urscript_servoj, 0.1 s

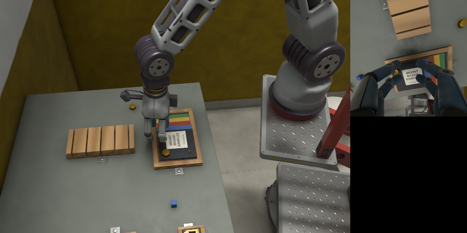R joints -31 21 120 1 39 115, 677 241 941, 0 1 -100, 10 -100 -1, 32, tips 18 -24 147, 18 24 146, -18 24 147, -18 -24 147. Torso joints 401. Base. Camera 518 815 1660, 13 -66 -74, -98 -19 0
servoj([-0.5465, 0.3749, 2.0903, 0.0145, 0.6733, 2.0091])
rq_move(191)
set_thumb([0.018, -0.024, 0.147])
set_index([0.018, 0.024, 0.146])
set_middle([-0.018, 0.024, 0.147])
set_ring([-0.018, -0.024, 0.147])
set_torso([0.401])
set_base([0.000, 0.000, 0.0000])

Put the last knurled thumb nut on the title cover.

servoj([-0.4709, 0.3866, 2.0707, 0.0138, 0.6776, 1.4979])
set_ring([-0.018, -0.024, 0.146])
set_base([0.000, 0.000, 0.0003])
